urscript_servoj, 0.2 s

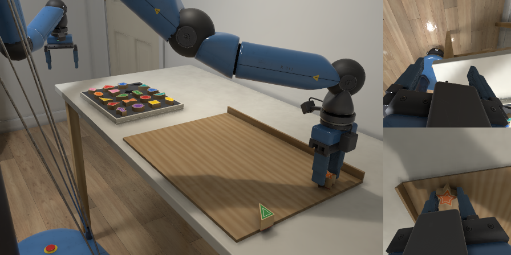R joints 54 42 41 0 -84 44, 425 -686 35, 0 0 -100, -99 13 0, 41. L joints 40 2 109 0 -111 20, 355 447 68, 0 0 -100, 87 -50 0, 94. Torso joints 710. Base. Camera -286 -997 462, 63 66 -41, 73 -68 2
servoj([0.9362, 0.7401, 0.7188, -0.0036, -1.4601, 0.7685]) # right
rq_move(143) # right
servoj([0.6999, 0.0349, 1.9018, 0.0014, -1.9362, 0.3520]) # left
rq_move(0) # left
set_torso([0.710])
set_base([0.000, 0.000, 0.0000])

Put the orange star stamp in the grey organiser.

servoj([0.9360, 0.7417, 0.7146, -0.0036, -1.4576, 0.7686]) # right
rq_move(152) # right
